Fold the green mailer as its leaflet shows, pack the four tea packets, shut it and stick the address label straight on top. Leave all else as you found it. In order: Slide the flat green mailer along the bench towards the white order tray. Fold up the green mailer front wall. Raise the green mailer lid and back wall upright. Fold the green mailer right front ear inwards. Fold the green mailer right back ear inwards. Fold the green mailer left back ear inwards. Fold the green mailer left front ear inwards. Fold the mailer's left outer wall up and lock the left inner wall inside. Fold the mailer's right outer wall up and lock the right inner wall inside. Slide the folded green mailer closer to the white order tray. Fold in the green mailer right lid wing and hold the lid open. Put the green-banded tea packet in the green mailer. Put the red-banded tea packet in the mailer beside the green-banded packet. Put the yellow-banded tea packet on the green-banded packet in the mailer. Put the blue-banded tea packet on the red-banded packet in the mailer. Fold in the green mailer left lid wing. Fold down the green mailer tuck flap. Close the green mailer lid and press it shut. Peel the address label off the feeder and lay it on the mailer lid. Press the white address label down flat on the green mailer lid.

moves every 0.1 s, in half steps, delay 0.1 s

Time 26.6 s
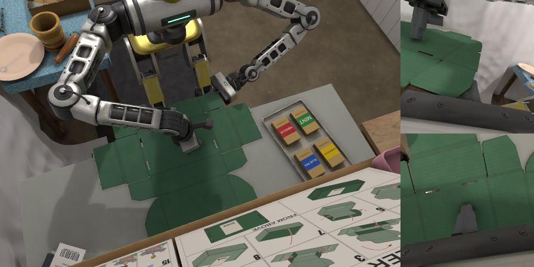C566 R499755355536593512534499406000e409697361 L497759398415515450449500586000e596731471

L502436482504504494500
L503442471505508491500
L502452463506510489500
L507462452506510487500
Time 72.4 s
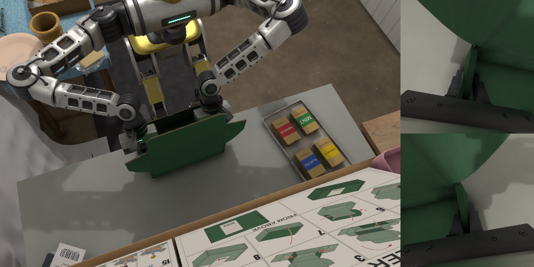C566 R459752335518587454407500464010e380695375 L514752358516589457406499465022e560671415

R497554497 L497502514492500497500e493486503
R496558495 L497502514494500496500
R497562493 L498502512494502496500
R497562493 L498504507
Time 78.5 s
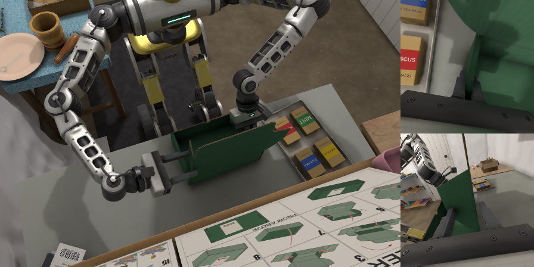C566 R495716325590521537538500408051e403706363 L542751356518586452407499463009e577671428

R521452505
R522454502500500500487
R528468500
R534486499500502500481
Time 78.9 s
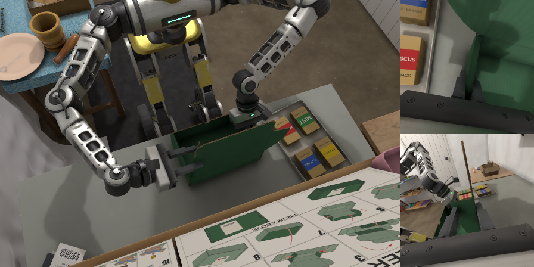C566 R500707326590521538539500408036e406702362 L542751356518586452407498462009e577671428

R536510494
R533522491502500499495 L501514502503500497515
R521522494 L501506502501500497500
R508510499500500500500 L500498500
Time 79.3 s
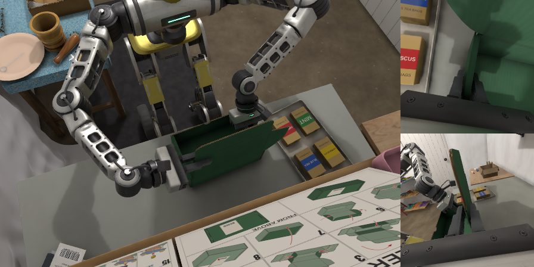C566 R506709325590521538538500408013e412703360 L542751356519587453407500462024e577671428

R501504502 L500494500
hold
hold
R499502498500500500493
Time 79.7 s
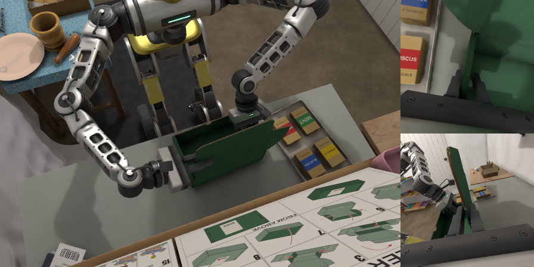C566 R506709325590521538538500408013e411704361 L542751356519586453407500462024e577671428

R499502498500500500493
R500502500500500500495
hold
L500496500
L499470503504498500500
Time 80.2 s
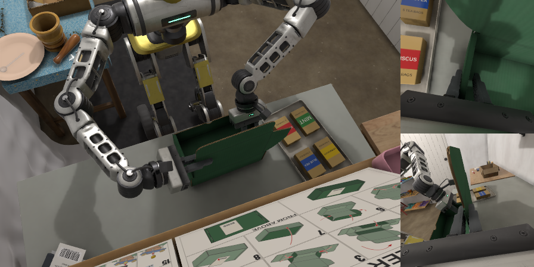C566 R506709325590521538539500408008e411704361 L542750356519586453407500462024e577670428

L498440507508496503500
L506424515510496505500e504464533
L520426524511496506510e512466541
L543446533511494506500
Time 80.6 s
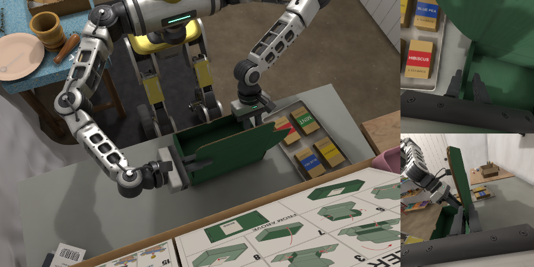C566 R506709325590521538539500408008e411704361 L543738359518589458408500460025e577666432

L563470540513494506509
L580494546513494506500
L593506545513494506510
L600520540513494506500
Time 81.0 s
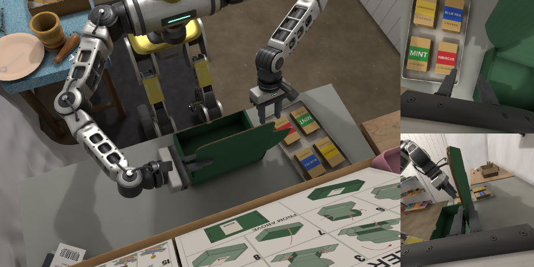C566 R506709325590521538539500408008e411704361 L557733368515593467410499456053e585665443

L599530534513494506510
L598538524512494504500e534546536
L593542517512494504505
L577538510510496505500
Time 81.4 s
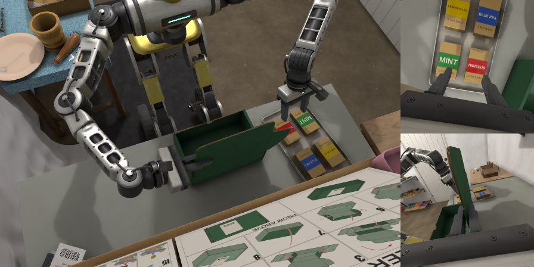C566 R506709325590521538539500408008e411704361 L580740375512597477412500452068e595675455

L559528507508498503500
L531516503
hold
hold
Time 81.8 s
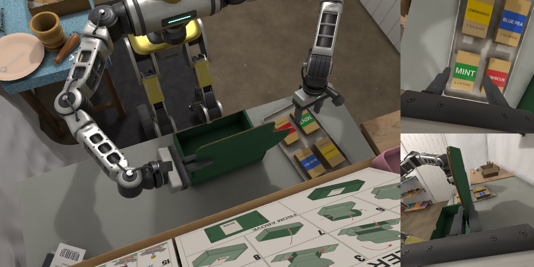C566 R506709325590521538539500408008e411704361 L588744376511598481413500451068e596678456

hold
hold
L503518501500498500500
L504536500
L504544500
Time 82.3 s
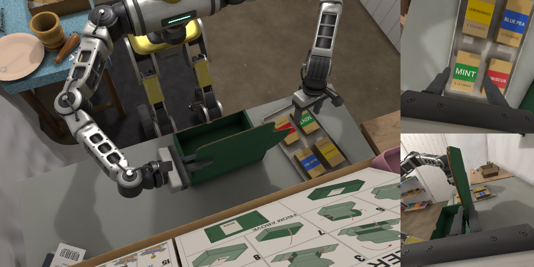C566 R506709325590521538539500408008e411704361 L588748376511598481413500450068e597680456

L502536499
L500520500
hold
hold
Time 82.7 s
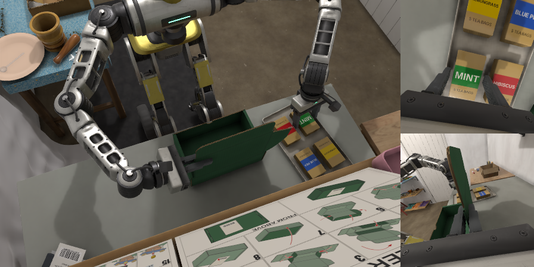C566 R506709325590521538539500408008e411704361 L589753376511598481413500450068e597682455

L500500500500500500497
hold
L500500500500500500497
hold
L500500500500500500497
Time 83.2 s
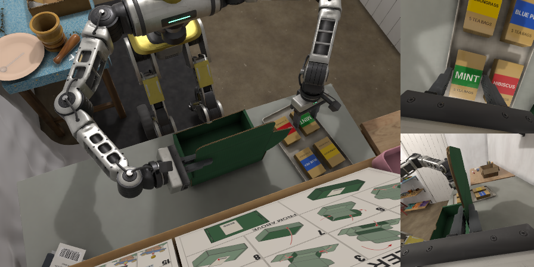C566 R506709325590521538539500408008e411704361 L589753376511597481413500450062e597682455

hold
L499500498500500500497
hold
L500500500500500500497
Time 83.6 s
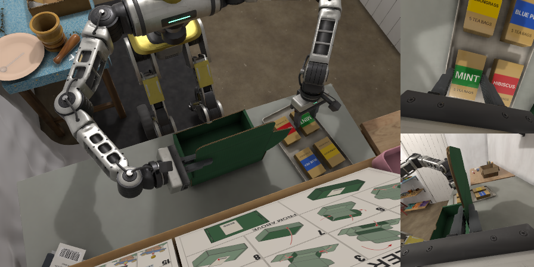C566 R506709325590521538539500408008e411704361 L589753376511597481413500450056e597682455

hold
L502500499500500500497
hold
L499498498
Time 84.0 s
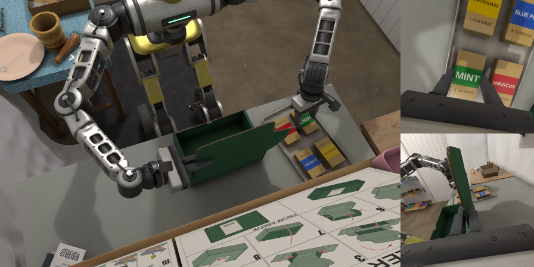C566 R506709325590521538539500408008e411704361 L589752376511597481413500450054e597682455

L496478500
L491454499500502500500
L473436496500504500500
L451428491500506500500
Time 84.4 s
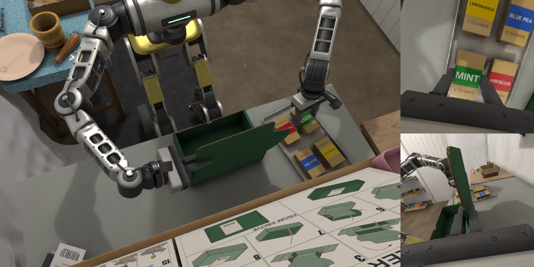C566 R506709325590521538539500408008e411704361 L587746376511597480413500451054e596679455

L430436487502506499500
L416450484502506499500
L407464477
L403474472501504502500
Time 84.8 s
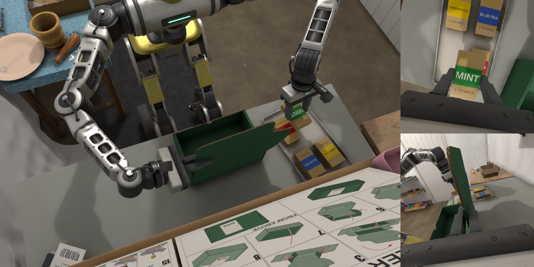C566 R506709325590521538539500408008e411704361 L572733372510597480411500455054e591672449

L402486465501506502500
L404494463500506500500
L403500461500506500500e447482437
L405502460498506501500e443486437
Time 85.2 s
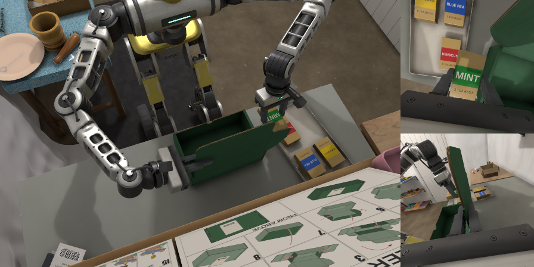C566 R506709325590521538539500408008e411704361 L551731365510598481409501458054e581668435

L407504461e442492439
L411504464500504500500e441498444
L425504469500504500500e448500456
L444502477498504501500e460500469
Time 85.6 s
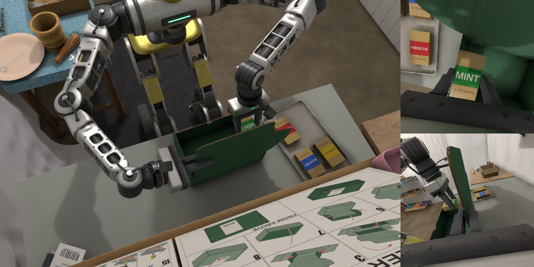C566 R506709325590521538539500408008e411704361 L531731357509598480408501461054e569667423

L470502488
hold
hold
hold
